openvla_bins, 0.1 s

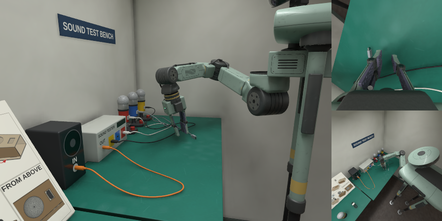R 65 86 964, 25 92 31, -88 35 -33, 25. Base. Camera 1145, -1 -98 -22

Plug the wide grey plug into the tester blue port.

132 130 135 128 128 128 43 128 128 128
